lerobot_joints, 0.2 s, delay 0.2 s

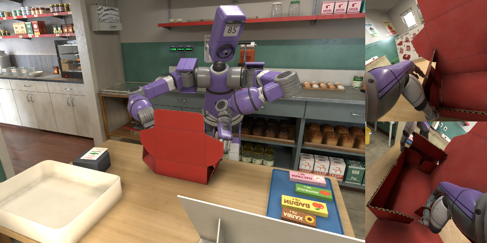R joints 96 53 -74 94 89 -57 -27, 539 -179 44, -2 -6 -100, 47 88 -7, 0, tips 18 36 105, 20 50 104, 7 45 62, -10 43 55. L joints 128 29 -120 127 33 -86 134, 496 56 83, 25 -13 -96, -92 -33 -20, 66, tips 17 9 122, 15 -99 125, 7 -44 74, -10 -40 66. Torso joints 380. Base. Camera 1428 165 580, -90 -26 -34, -27 96 -3
{"right_j1.pos": 95.9, "right_j2.pos": 53.4, "right_j3.pos": -74.0, "right_j4.pos": 94.4, "right_j5.pos": 89.4, "right_j6.pos": -56.8, "right_j7.pos": -27.1, "right_grip.pos": 0, "right_thumb_x.pos": 17.6, "right_thumb_y.pos": 35.5, "right_thumb_z.pos": 105.0, "right_index_x.pos": 19.8, "right_index_y.pos": 50.2, "right_index_z.pos": 104.3, "right_middle_x.pos": 6.6, "right_middle_y.pos": 45.5, "right_middle_z.pos": 61.8, "right_ring_x.pos": -9.9, "right_ring_y.pos": 43.2, "right_ring_z.pos": 55.4, "left_j1.pos": 128.5, "left_j2.pos": 28.9, "left_j3.pos": -119.6, "left_j4.pos": 127.5, "left_j5.pos": 32.7, "left_j6.pos": -85.5, "left_j7.pos": 134.4, "left_grip.pos": 69, "left_thumb_x.pos": 16.6, "left_thumb_y.pos": 9.4, "left_thumb_z.pos": 122.5, "left_index_x.pos": 15.1, "left_index_y.pos": -99.3, "left_index_z.pos": 124.7, "left_middle_x.pos": 6.5, "left_middle_y.pos": -43.9, "left_middle_z.pos": 74.0, "left_ring_x.pos": -10.0, "left_ring_y.pos": -40.1, "left_ring_z.pos": 65.7, "t1.pos": 380.3, "forward.pos": 0.0, "left.pos": 0.0, "turn_left.pos": 0.0}

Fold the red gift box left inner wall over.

{"right_j1.pos": 94.4, "right_j2.pos": 52.9, "right_j3.pos": -74.8, "right_j4.pos": 92.9, "right_j5.pos": 89.5, "right_j6.pos": -56.1, "right_j7.pos": -28.4, "right_grip.pos": 0, "right_thumb_x.pos": 20.6, "right_thumb_y.pos": 56.6, "right_thumb_z.pos": 93.6, "right_index_x.pos": 23.7, "right_index_y.pos": 33.0, "right_index_z.pos": 94.1, "right_middle_x.pos": 6.5, "right_middle_y.pos": 44.5, "right_middle_z.pos": 63.8, "right_ring_x.pos": -9.9, "right_ring_y.pos": 42.8, "right_ring_z.pos": 55.7, "left_j1.pos": 127.9, "left_j2.pos": 27.5, "left_j3.pos": -118.8, "left_j4.pos": 125.2, "left_j5.pos": 34.1, "left_j6.pos": -86.4, "left_j7.pos": 135.2, "left_grip.pos": 65, "left_thumb_x.pos": 16.9, "left_thumb_y.pos": 7.8, "left_thumb_z.pos": 122.6, "left_index_x.pos": 16.3, "left_index_y.pos": -93.0, "left_index_z.pos": 126.2, "left_middle_x.pos": 6.5, "left_middle_y.pos": -43.9, "left_middle_z.pos": 73.9, "left_ring_x.pos": -10.0, "left_ring_y.pos": -40.3, "left_ring_z.pos": 65.5, "t1.pos": 380.2, "forward.pos": 0.0, "left.pos": -0.1, "turn_left.pos": 0.0}
